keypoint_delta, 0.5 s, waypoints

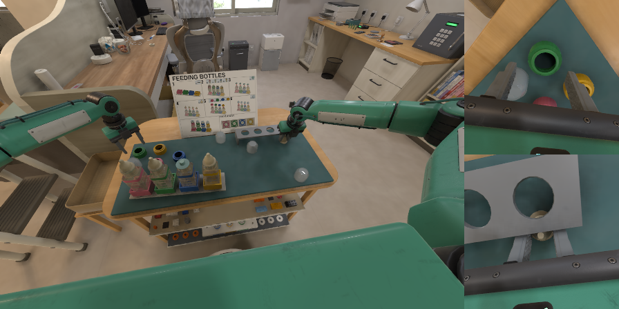R 264 547 567, -4 97 23, 99 0 16, 29. L -436 501 471, 1 100 0, 70 -1 72, 70. Base. Camera 1283, 0 77 64, 100 0 0

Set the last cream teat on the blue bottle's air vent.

R502492484504500501496500499 L500500500 B500500500
